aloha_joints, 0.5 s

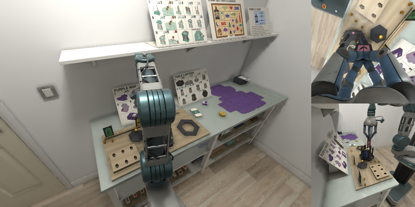R joints 22 7 -6 96 0 89 -4, 473 -209 312, 1 0 -100, 90 -43 1, 4, tips 0 -12 157, 12 0 157, 0 12 157, -11 0 157. Torso joints 583. Base. Camera 8 107 752, 63 -52 -58, -64 -77 0
[0.386, 0.127, -0.102, 1.678, 0.006, 1.559, -0.074, 0.03, 0.000, -0.012, 0.157, 0.012, 0.000, 0.157, 0.000, 0.012, 0.157, -0.011, 0.000, 0.157, 0.583, 0.000, 0.000, 0.000]

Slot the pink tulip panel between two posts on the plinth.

[0.464, 0.167, -0.240, 1.883, -0.005, 1.499, -0.160, 0.00, 0.000, -0.002, 0.152, -0.003, 0.000, 0.148, 0.000, -0.001, 0.150, 0.005, 0.000, 0.148, 0.583, 0.000, 0.000, 0.000]
